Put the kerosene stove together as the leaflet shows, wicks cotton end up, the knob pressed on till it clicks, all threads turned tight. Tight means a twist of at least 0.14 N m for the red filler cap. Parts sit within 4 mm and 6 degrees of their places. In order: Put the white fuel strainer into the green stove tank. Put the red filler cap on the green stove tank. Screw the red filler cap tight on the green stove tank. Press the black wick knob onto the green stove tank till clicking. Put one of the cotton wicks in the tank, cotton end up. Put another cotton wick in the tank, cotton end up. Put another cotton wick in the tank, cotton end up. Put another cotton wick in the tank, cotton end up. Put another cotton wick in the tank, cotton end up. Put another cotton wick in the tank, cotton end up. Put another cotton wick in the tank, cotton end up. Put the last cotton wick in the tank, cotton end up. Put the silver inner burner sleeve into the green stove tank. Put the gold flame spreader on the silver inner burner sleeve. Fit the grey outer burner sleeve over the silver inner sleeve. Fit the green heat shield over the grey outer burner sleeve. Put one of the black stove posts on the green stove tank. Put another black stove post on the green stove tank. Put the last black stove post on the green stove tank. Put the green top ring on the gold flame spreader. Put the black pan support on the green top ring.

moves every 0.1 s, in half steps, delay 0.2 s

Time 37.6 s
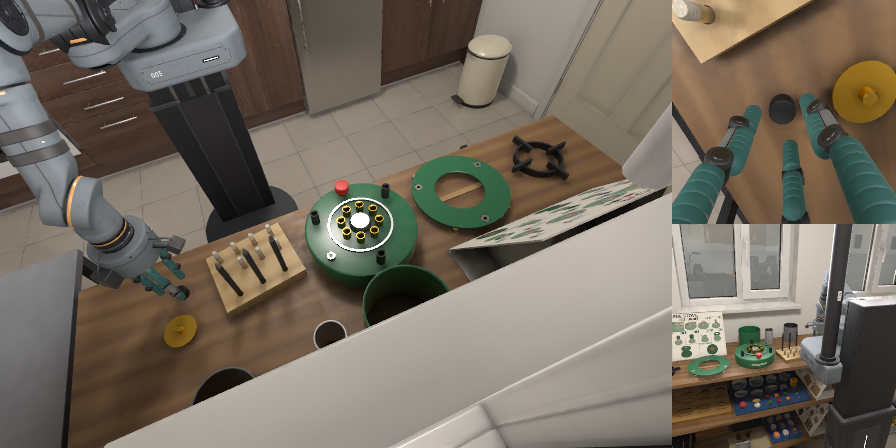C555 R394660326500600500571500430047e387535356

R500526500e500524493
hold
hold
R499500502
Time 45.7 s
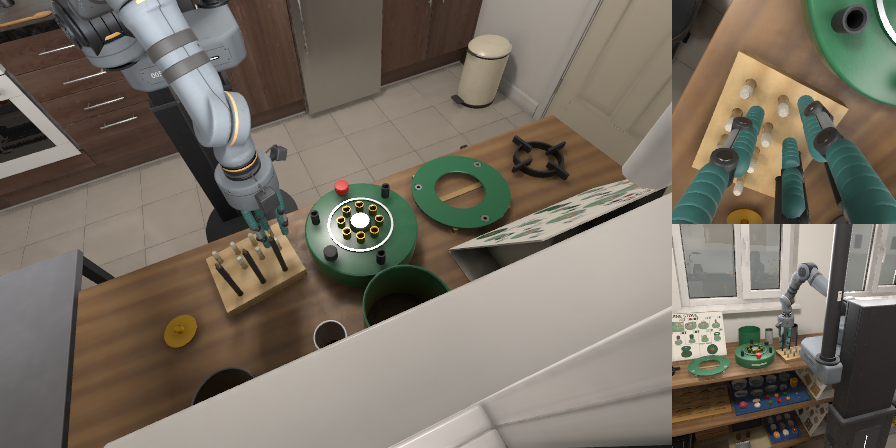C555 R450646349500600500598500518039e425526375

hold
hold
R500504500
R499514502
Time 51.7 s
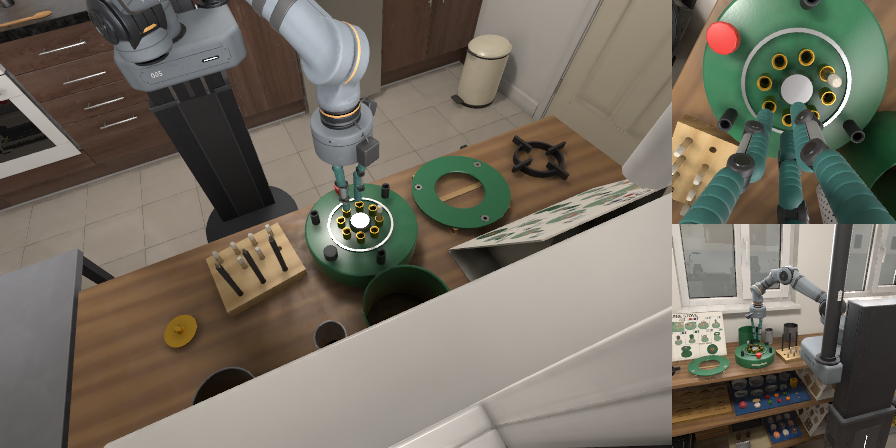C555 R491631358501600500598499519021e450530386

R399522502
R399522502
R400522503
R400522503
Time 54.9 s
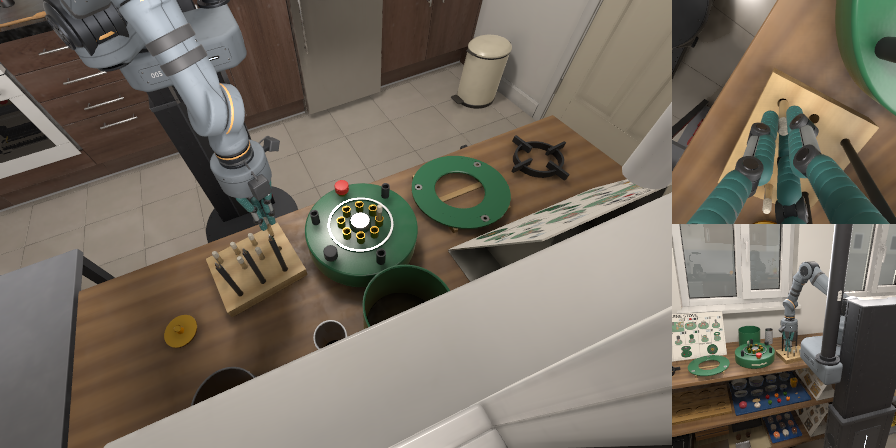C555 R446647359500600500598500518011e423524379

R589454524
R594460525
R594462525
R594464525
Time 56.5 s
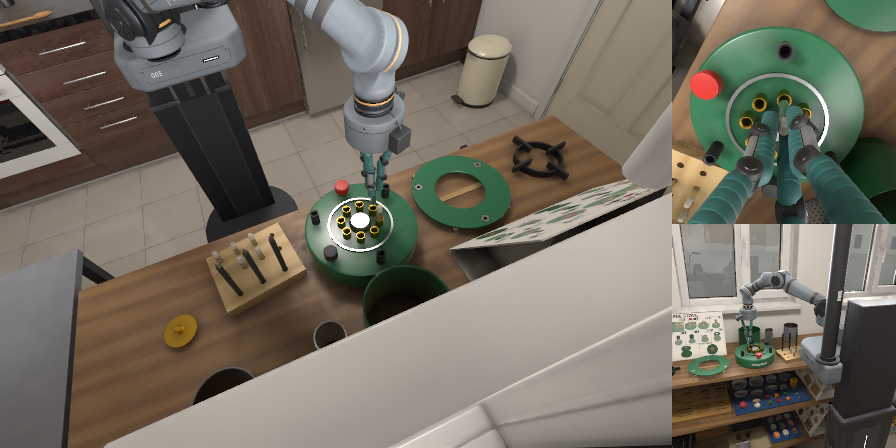C555 R507632365500600500598500518011e460535392

hold
R498512499
R500524497
R501534498
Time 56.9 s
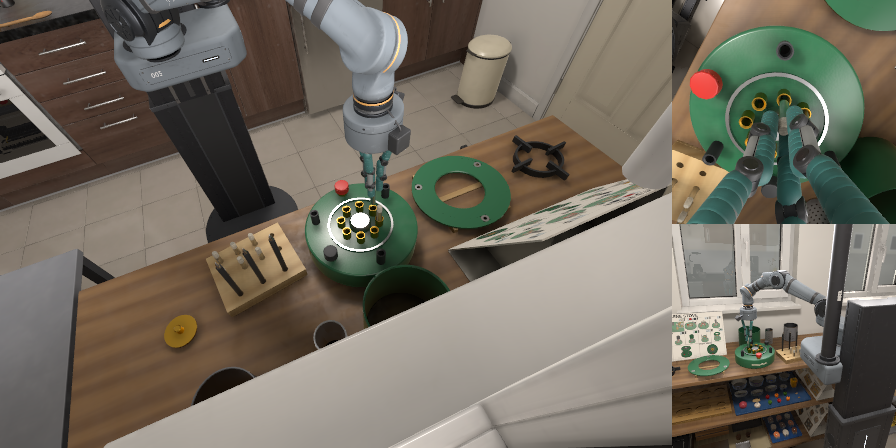C555 R507632365500600500598500518011e460535391

R501534498
R500532500
R500524500
R500514500
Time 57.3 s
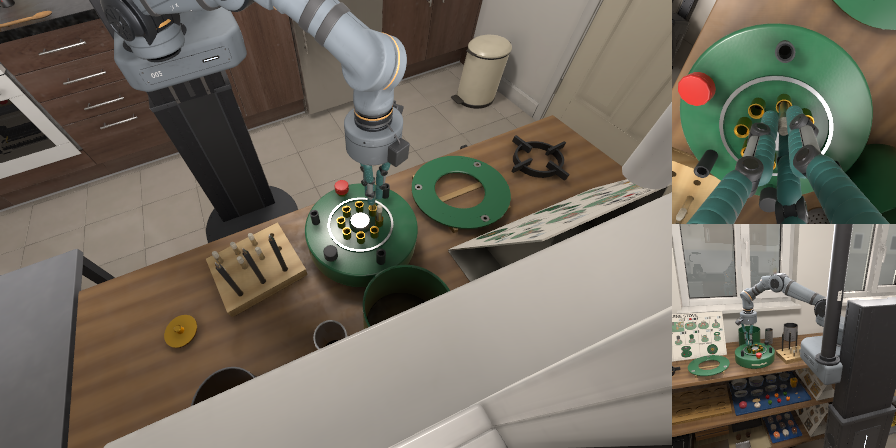C555 R507639365500600500598500518011e461539391

hold
hold
R500506500500500500510
hold
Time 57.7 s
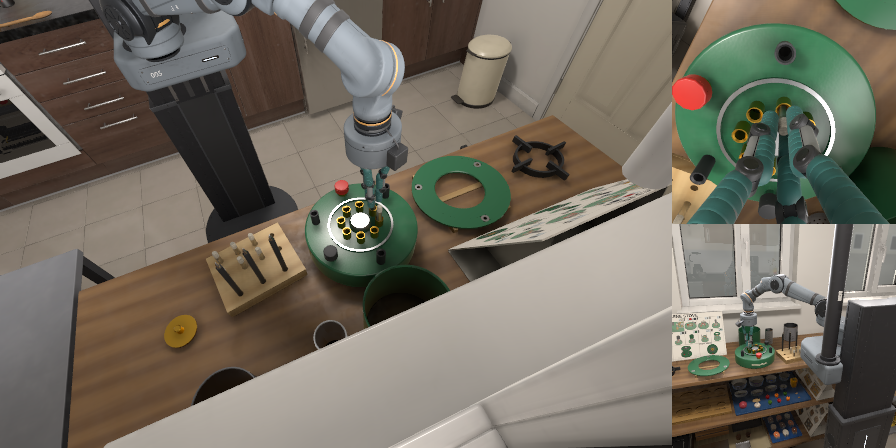C555 R507641365500600500598500518011e461541390

hold
hold
R500478500
R500446500
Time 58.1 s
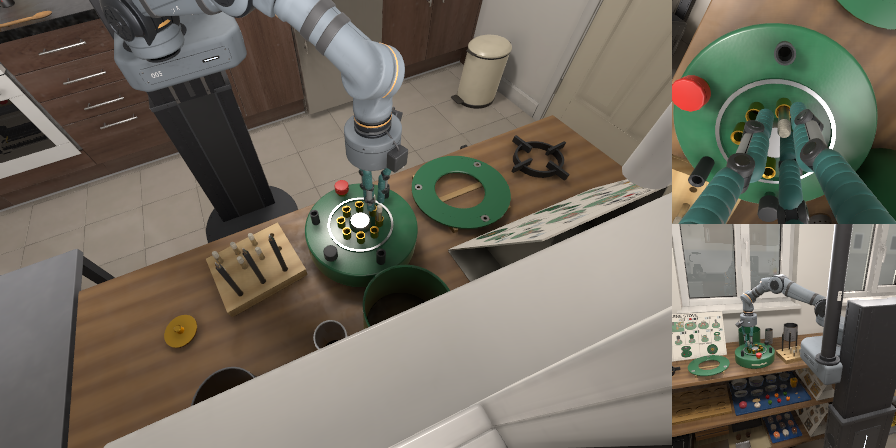C555 R507642365500600500598500518021e461541390

R484432495
R452444487
R423472476
R405498467502500501500
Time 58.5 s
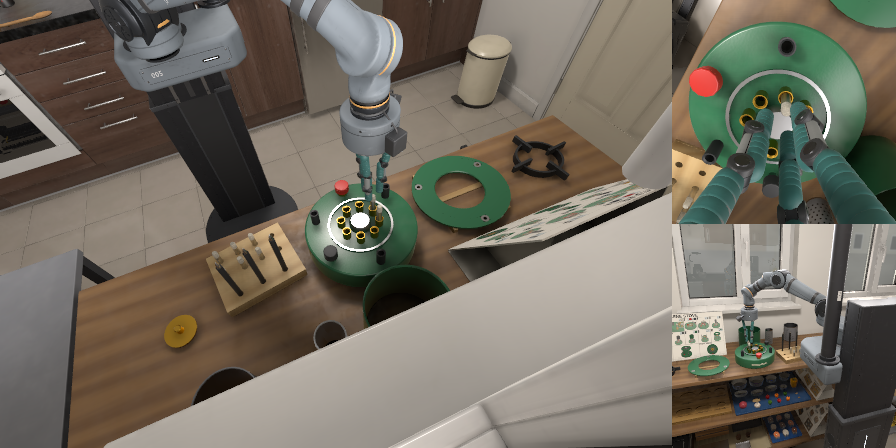C555 R504631364501600499598500519021e459534391

R398514467e431478469
R397518468
R395516467
R395516467
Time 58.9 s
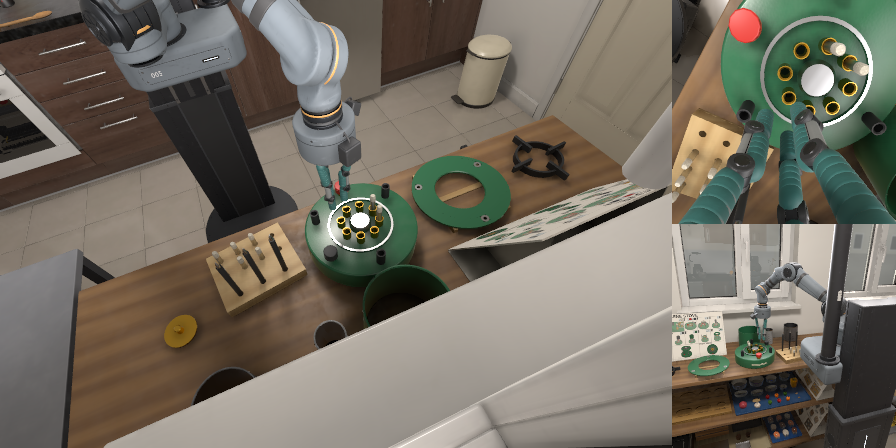C555 R484631357500600500598500519021e445526386

R398516467
R398518467
R396518465
R395520467
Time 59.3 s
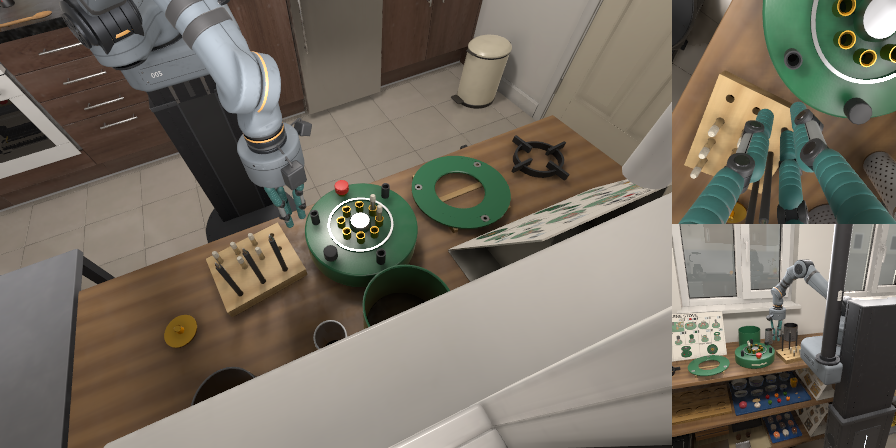C555 R462635350500600500598500519021e430522380

R417530474
R452548484
R482548494
R496526499499500502500
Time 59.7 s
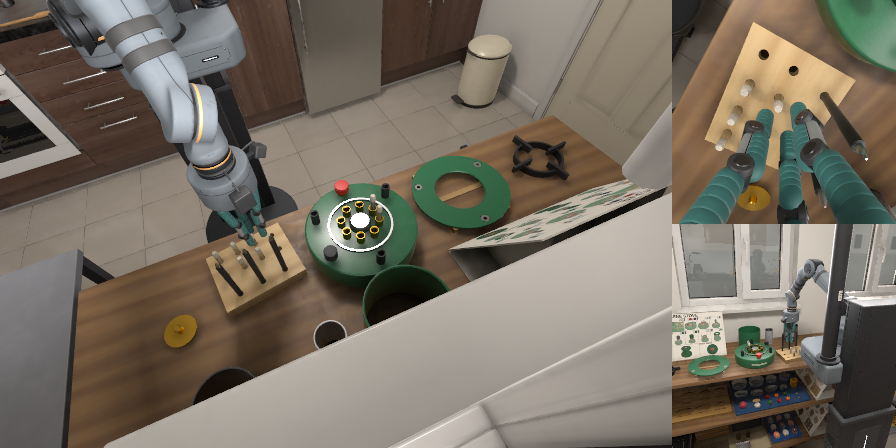C555 R442641344501600500598499518021e417521374

hold
hold
R500500500
R501508498
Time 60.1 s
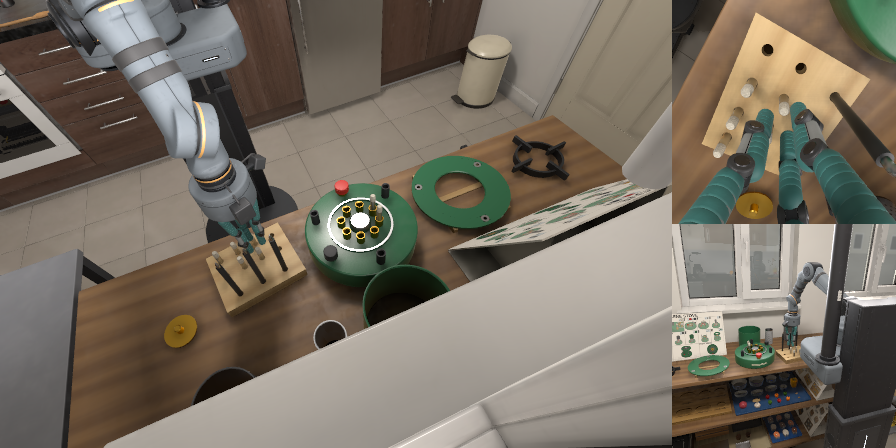C555 R441645344500600500598500519021e418525371

R500518500
R500534500
R500552500
R500550500
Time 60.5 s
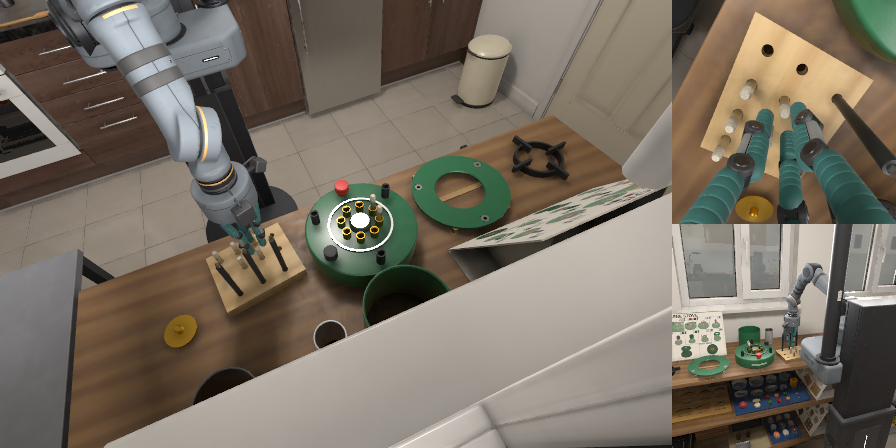C555 R441648344500600500598500519021e418526371

hold
R500504500
hold
R500500500
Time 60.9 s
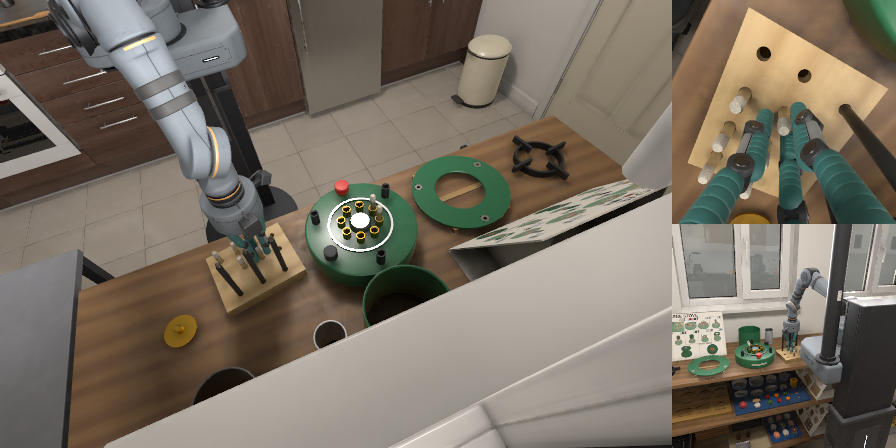C555 R441656344500600500598500519021e421533368

R501500498500500500487
hold
hold
hold
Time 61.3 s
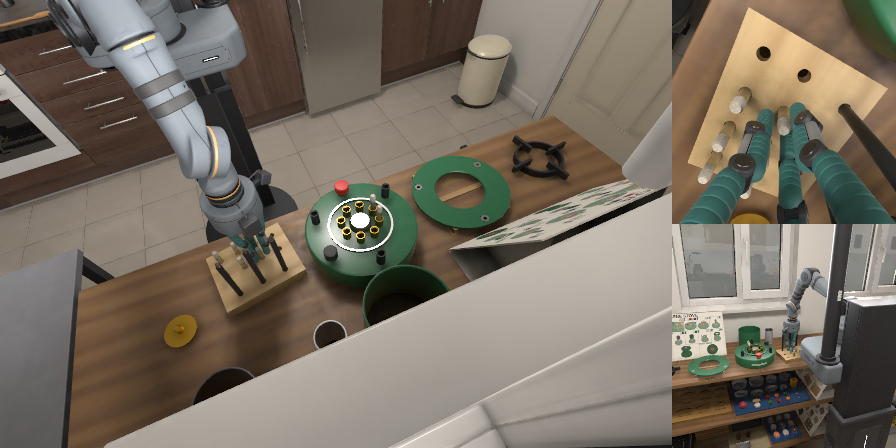C555 R441656344500600500598500519017e420532368

hold
hold
R499480502500500500497
R500446500500500500497
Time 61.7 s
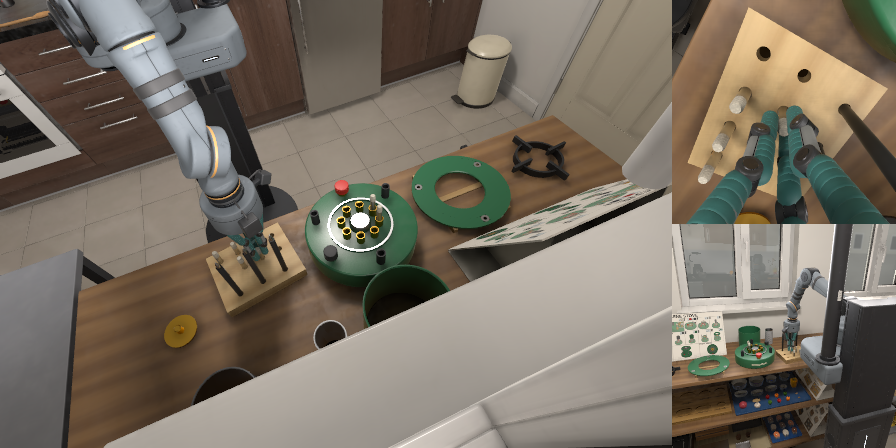C555 R441656344500600500598500519011e420532368

R521428505500500500497
R555434516500500500504
R585448523
R598456525
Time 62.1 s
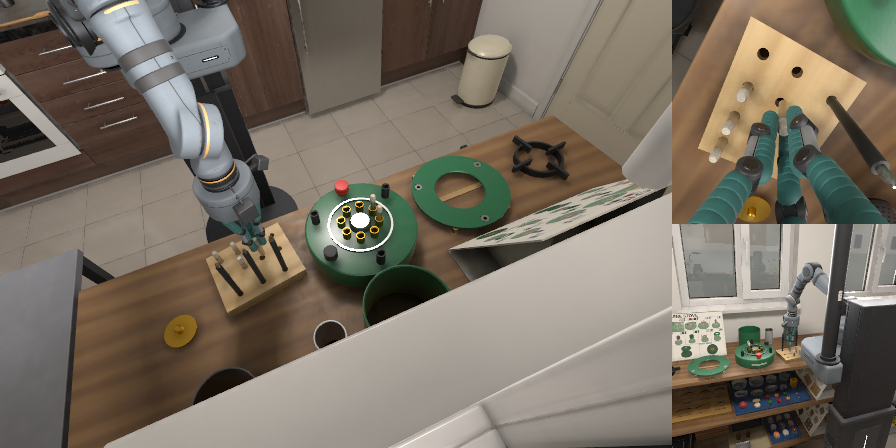C555 R442646344500600500598500518011e419526371

R600458527
R597456527
R597456527500500500500
R598458525
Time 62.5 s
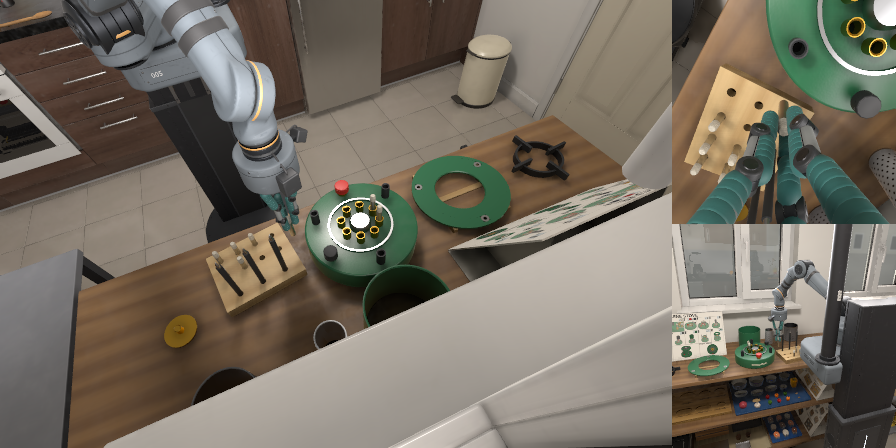C555 R464635350500600500598500519011e430522379

R598460525
R598462525
R596480511
R590512487
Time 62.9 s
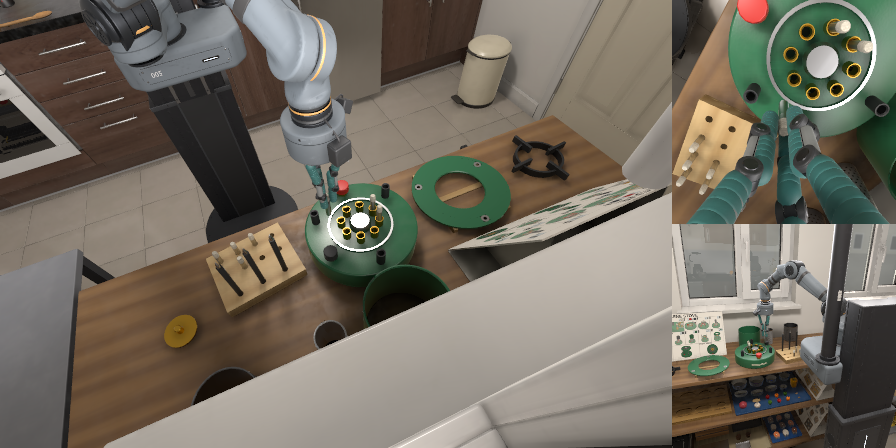C555 R485626356499600500598501518011e442523385

R577538467
R560548460
R537538467
R515518484
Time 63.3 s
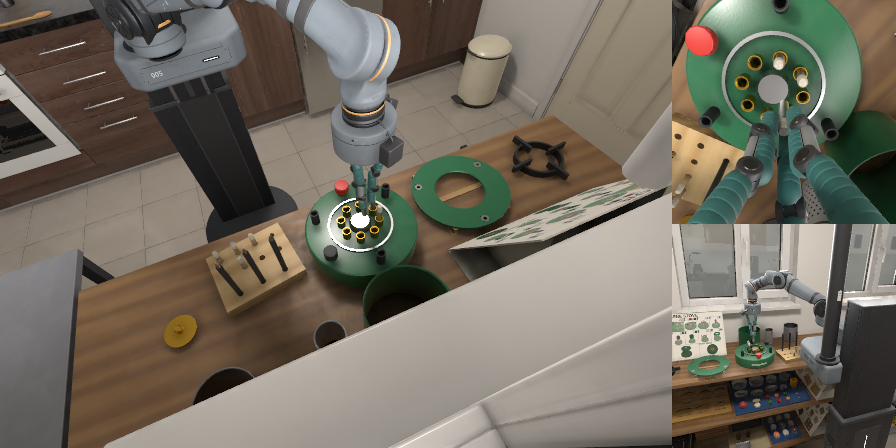C555 R503629353499600501598501518011e457536386

hold
hold
hold
hold
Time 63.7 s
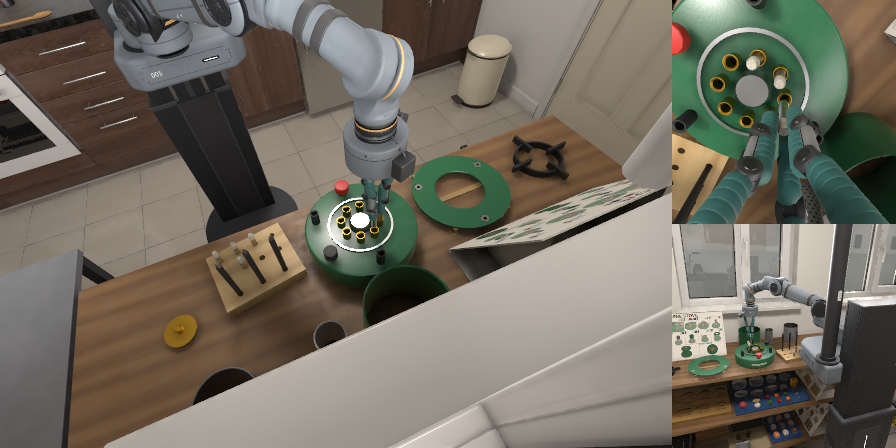C555 R506632350500600500598500519011e461545384

R501512498
R501524498
R503532500
R502534501
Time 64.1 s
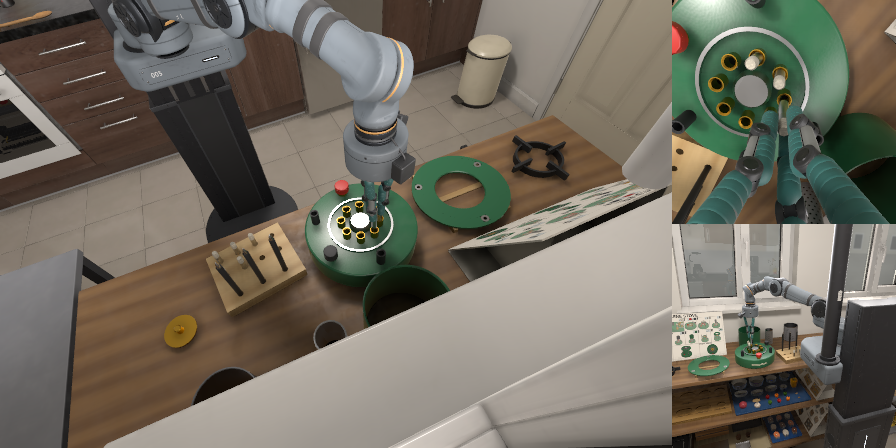C555 R507634349499600500598501519011e461546384

R500532500
R498526499
R500514500
R500506500
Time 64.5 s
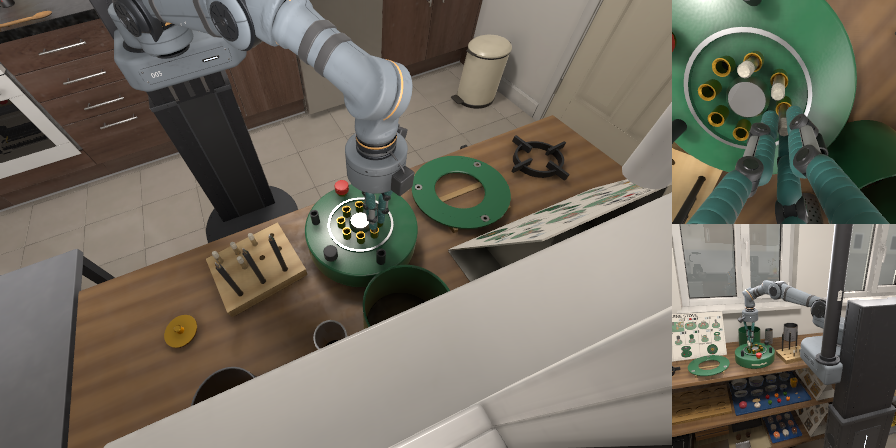C555 R507641350499600500598501518011e462550384

hold
hold
R500504500500500500510
hold
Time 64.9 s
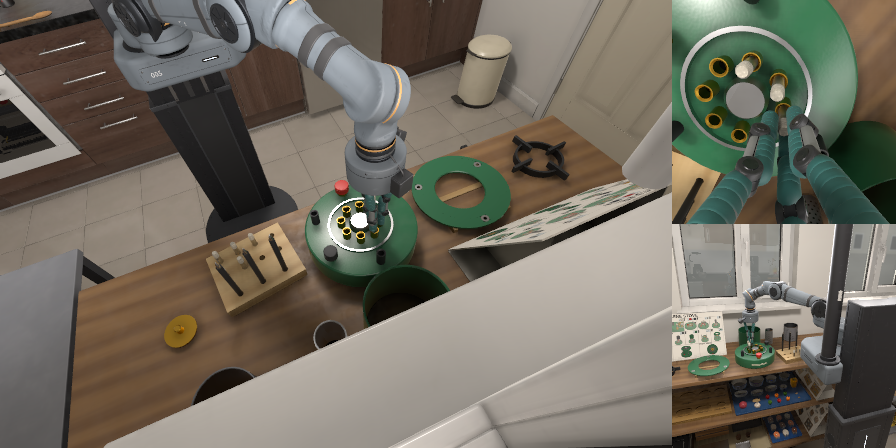C555 R507641349500600500598500519011e462551384

hold
hold
R500480500
R500448500
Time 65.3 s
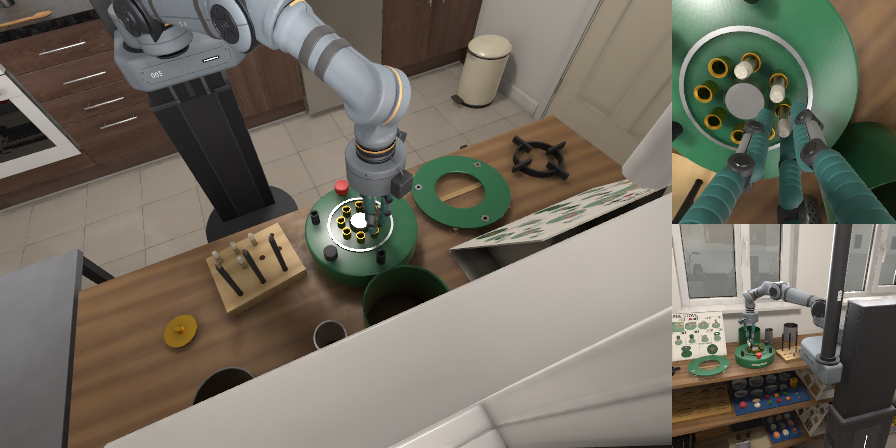C555 R507642349500600500598500519021e462551384

R484434501
R453448503e458434493
R423476503
R405504504
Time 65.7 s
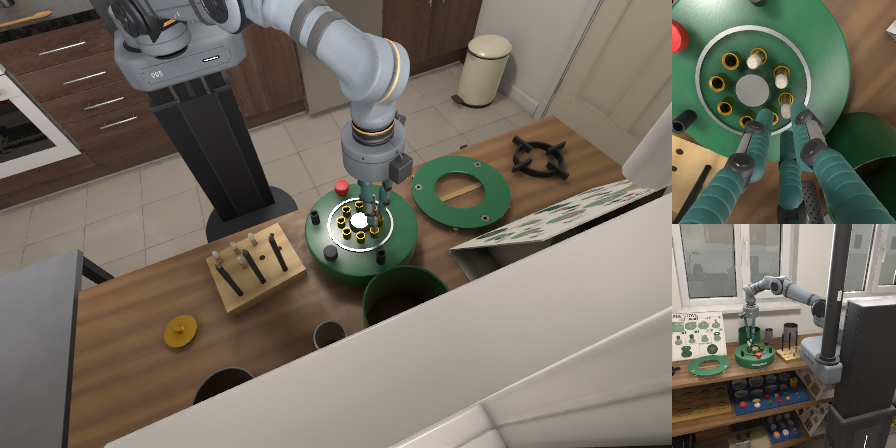C555 R506633350500600499598500519021e460544384

R398522507
R397528508
R395526507
R394526506
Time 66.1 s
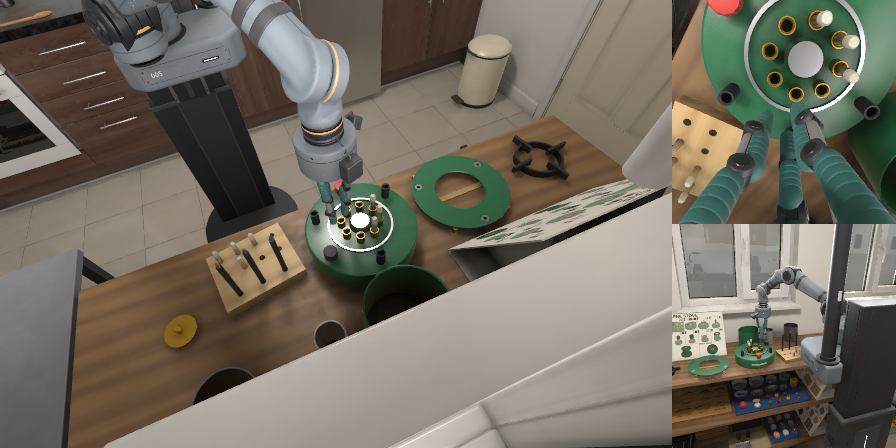C555 R484633351500600499598500519021e445530382

R395526504
R396526505
R398526507
R395528507
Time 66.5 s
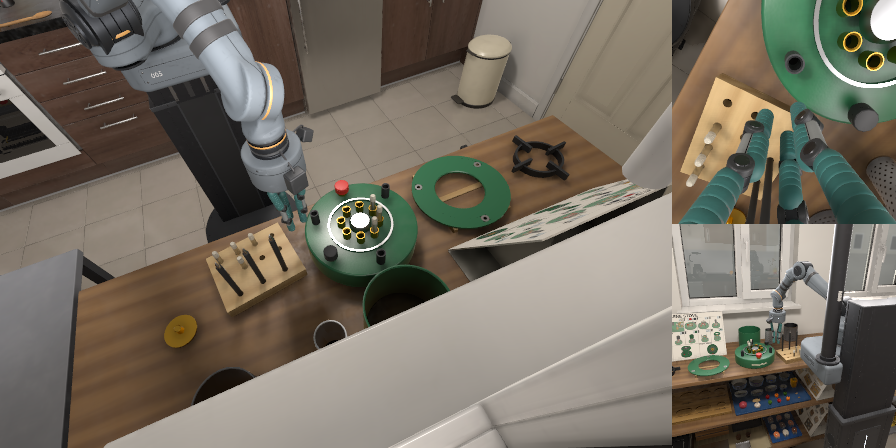C555 R462639352500600499598500518021e431524380

R404524506
R418520504
R445514504
R476508502502500501500
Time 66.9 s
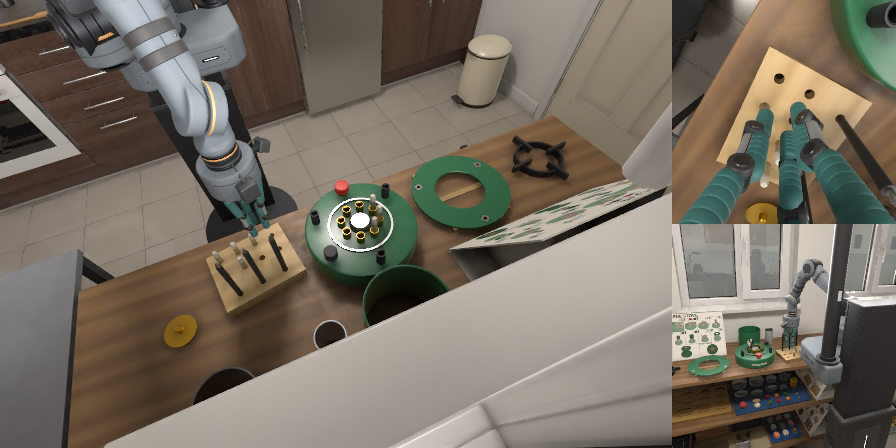C555 R440644353500600499598500519021e419521377

hold
hold
R500500500
R498506499
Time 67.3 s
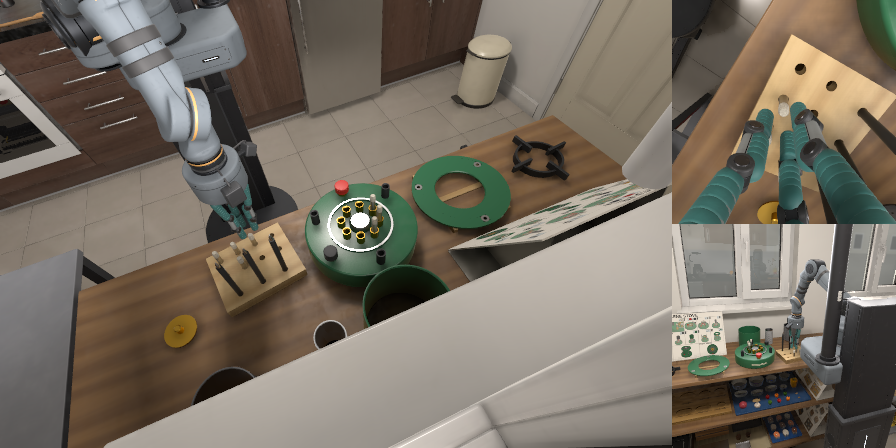C555 R435646354500600500598500519021e415521376

R500516500
R500534500
R500552500
R500548500
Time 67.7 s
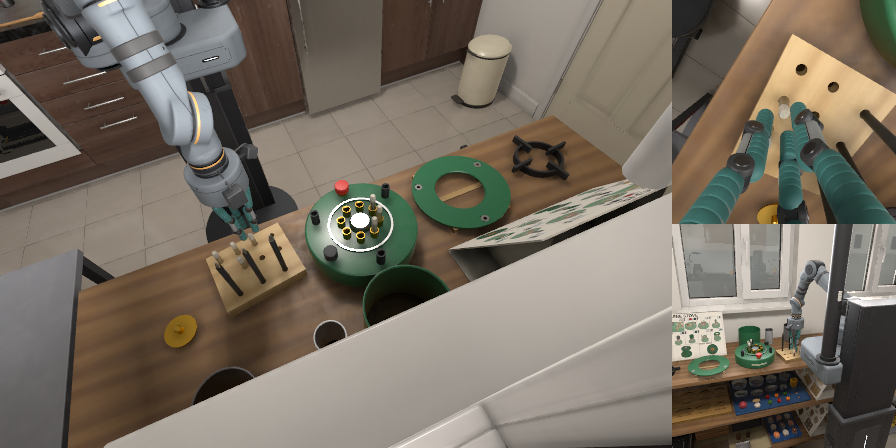C555 R435648354500600500598500519021e416522375

R500524500
hold
hold
R500500500
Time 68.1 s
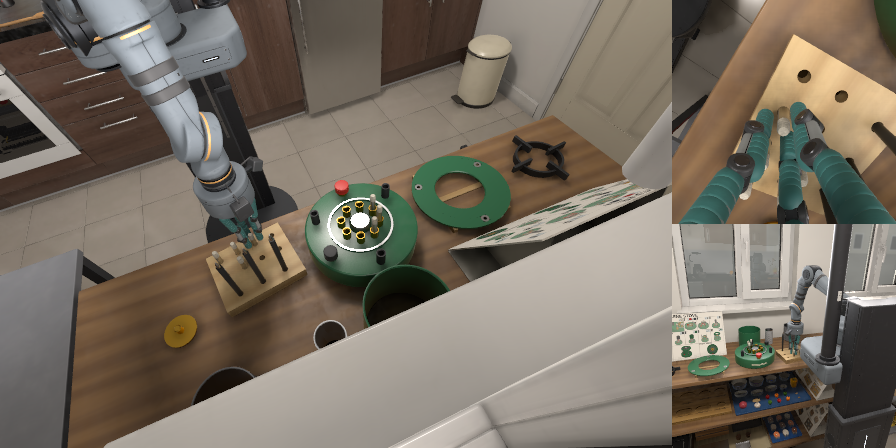C555 R435656354500600500598500519021e418529372

R500500500500500500487
R500500500
hold
hold
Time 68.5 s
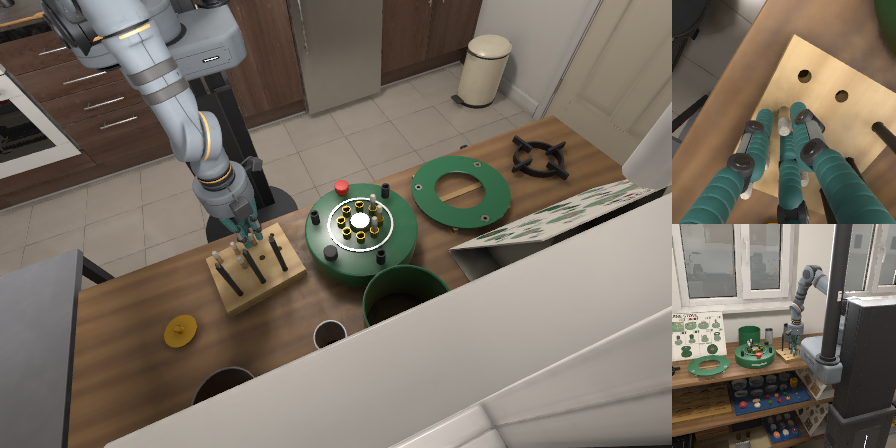C555 R435656354500600500598500519020e418529372

hold
hold
R500482500500500500497
R502448501500500500497
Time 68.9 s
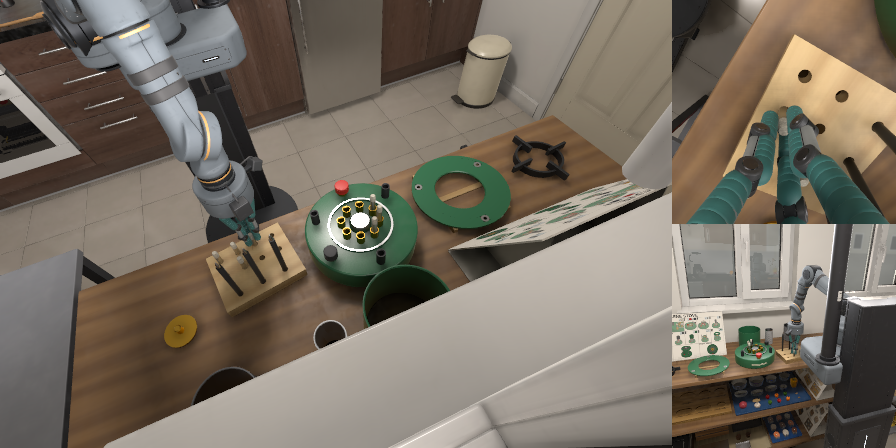C555 R435656354500600500598500519011e418529372

R513422502500500500497
R534414508500500500497
R558424513502500501497
R580440517502500501497
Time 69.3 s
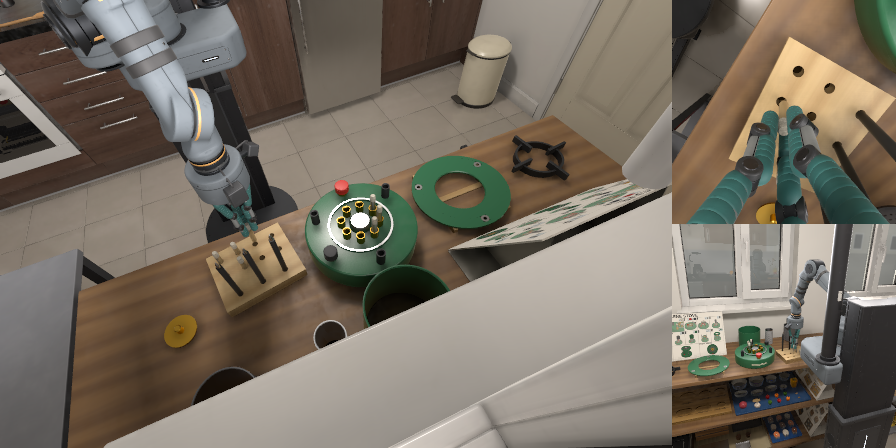C555 R436646354500600500598500519011e416521376

R595458520502500501504
R601470522
R602478523
R602482523e559518521
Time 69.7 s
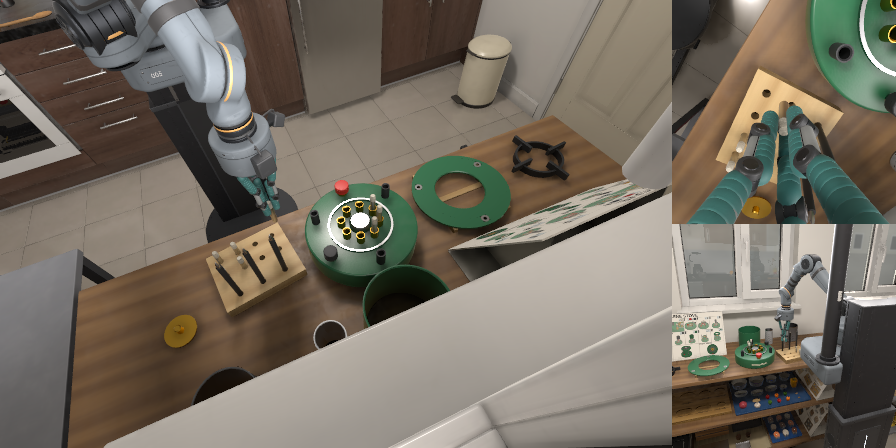C555 R454632358500600501598500519011e422515383

R602484523e559522521
R602484523e560526520
R602490523e565526520
R602496523e567532520
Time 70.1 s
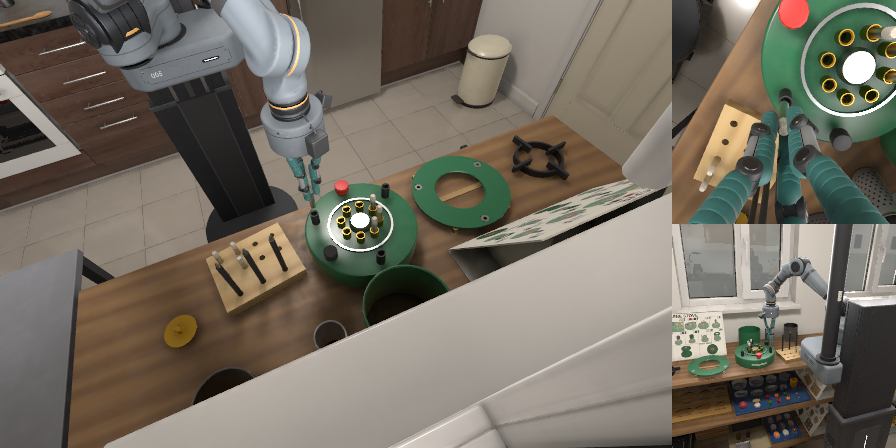C555 R476628363499600501598501519011e436518387

R587510520
R563530512
R535534506
R514520501
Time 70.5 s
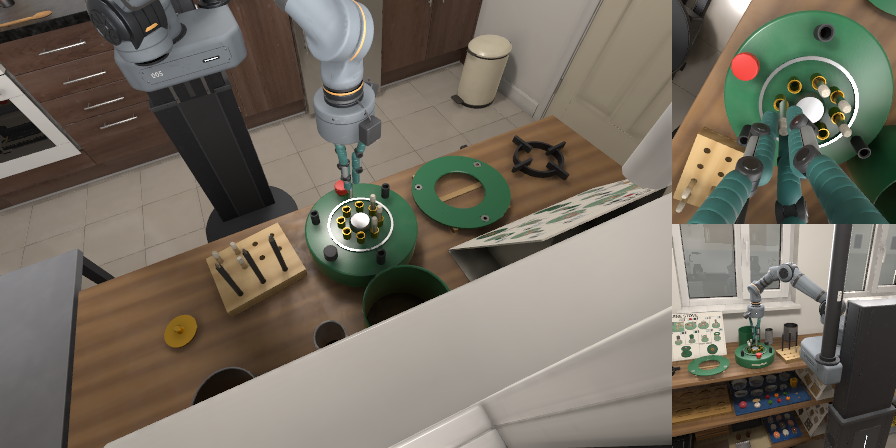C555 R496629367499600501598501519011e450526391

hold
R497498500
hold
R500506500
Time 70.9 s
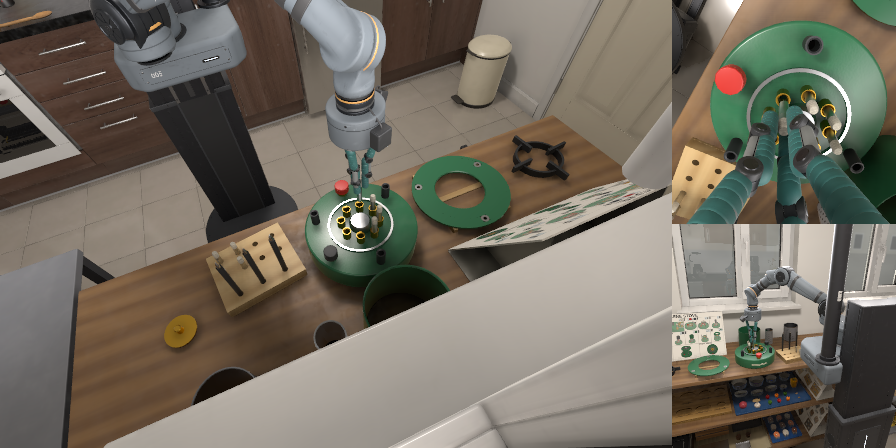C555 R499632368500600500598500519011e454530392

R498516499
R498526499
R500534500
R500534500
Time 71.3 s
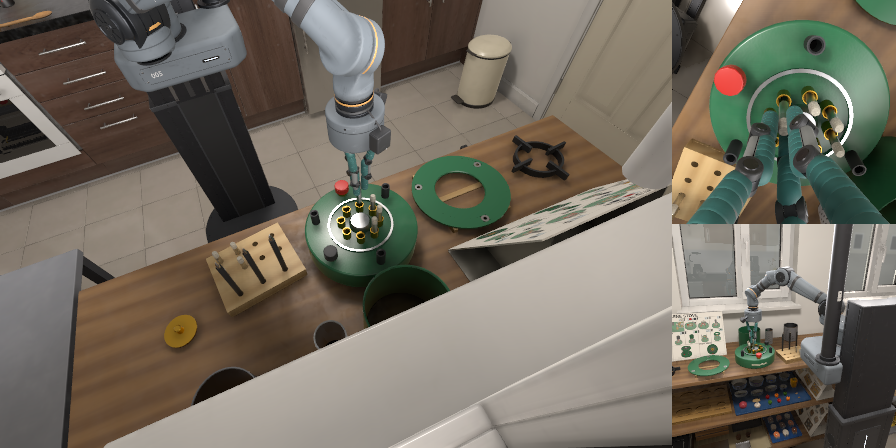C555 R499634368500600500598500519011e454531392

R500530500
R500520500
R500508500
hold
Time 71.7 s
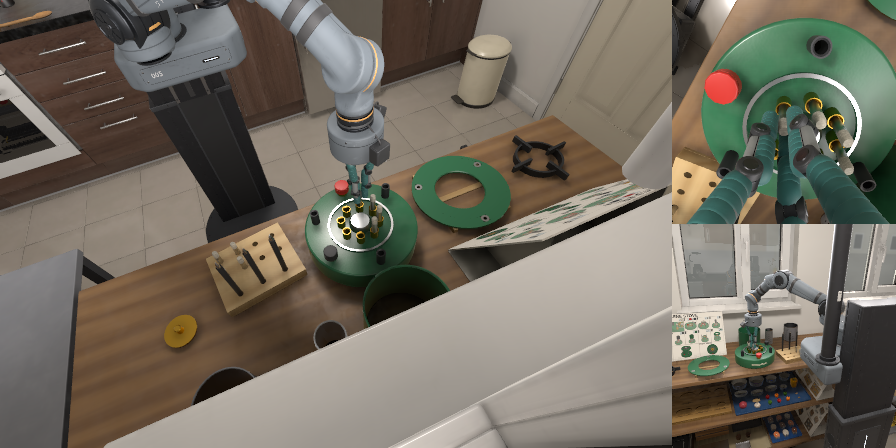C555 R499641368500600501598500519011e456535391

hold
R500502500500500500510
hold
hold
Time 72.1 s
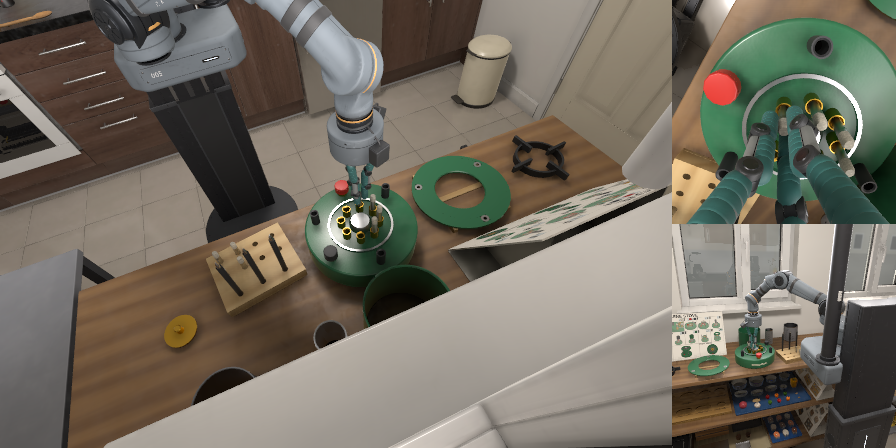C555 R499641368500600500598500519011e456535391

hold
R500480500
R500446500
R483434492
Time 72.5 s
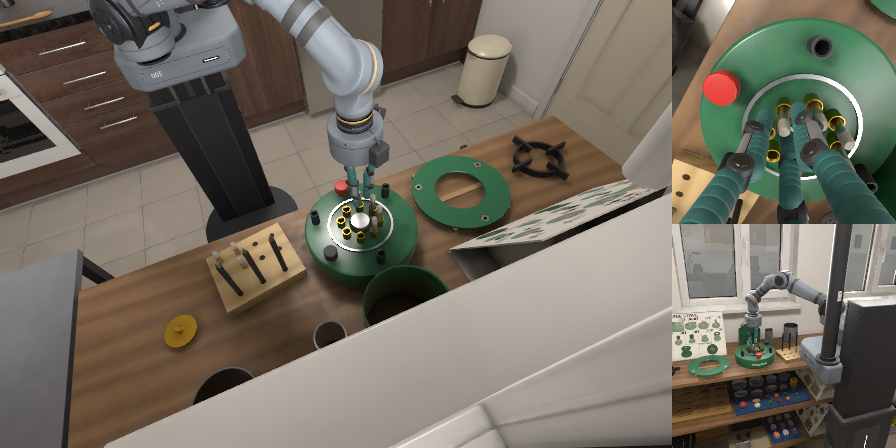C555 R499641368500600500598500519021e456535391

R454450481
R427480468
R411506459
R403522456
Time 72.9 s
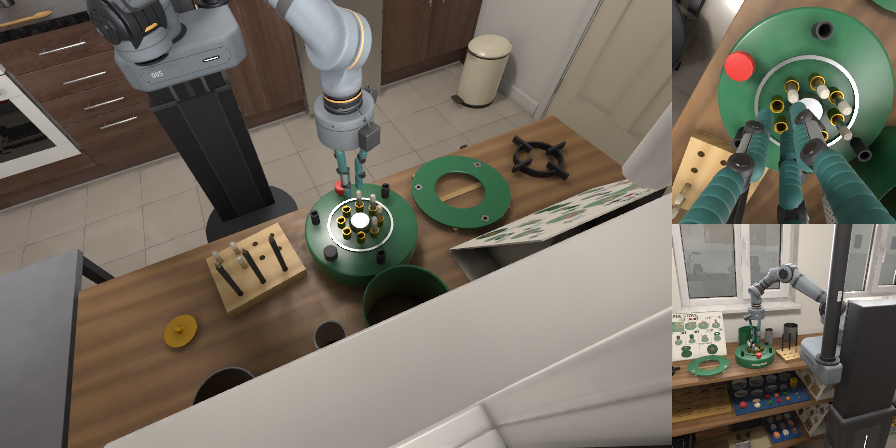C555 R493630365500600500598500519021e450527391

R402526457
R401526459
R401526459
R402526457
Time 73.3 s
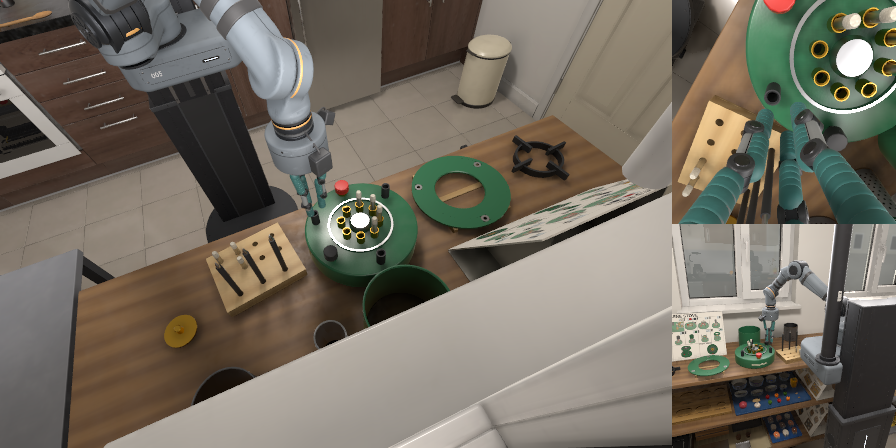C555 R472635356500600500598500519021e437523384

R403526456499500502500
R402526457
R402526457
R408524459
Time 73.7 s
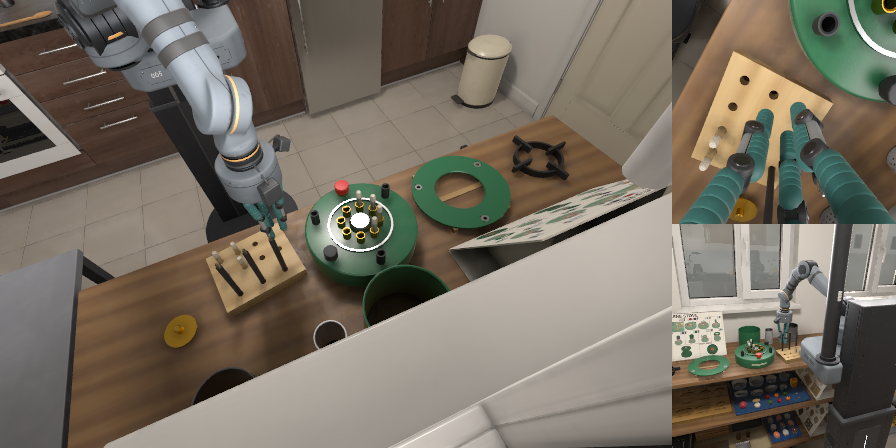C555 R451640347500600500598500519021e425523376

R421522466
R447516478
R477506491
hold
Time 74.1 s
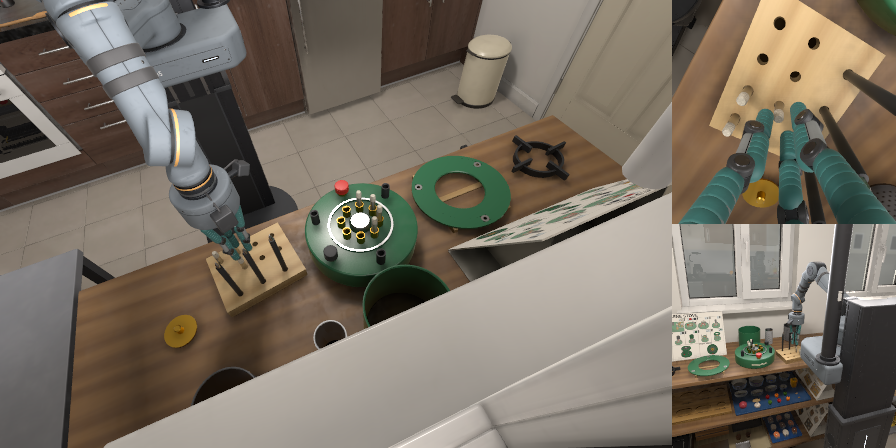C555 R432645339500600500598500519021e413524369

hold
hold
R501512498
R503526500
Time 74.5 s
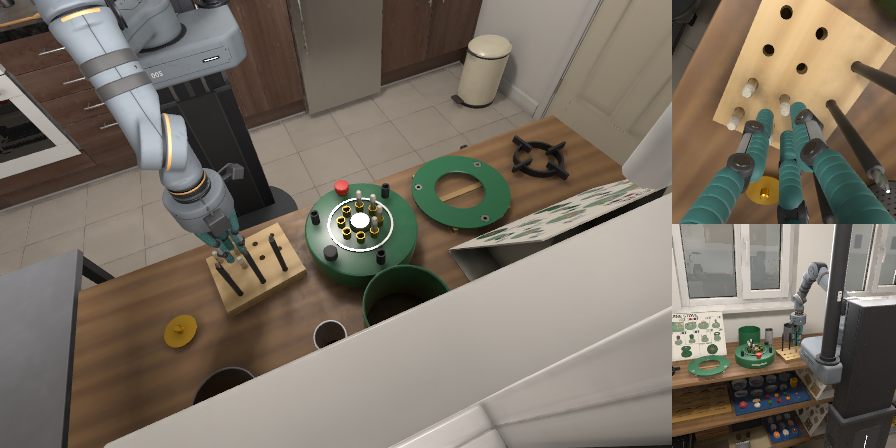C555 R431646339500600500598500519021e411525368

R503546500e506538489
R500556500
R497538500
hold
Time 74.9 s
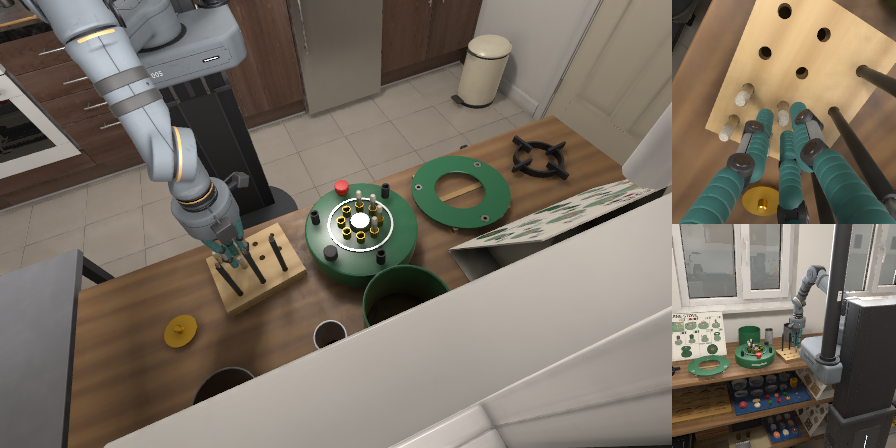C555 R432653338499600500598501519021e412529367

hold
R500500500
R500502500500500500487
hold
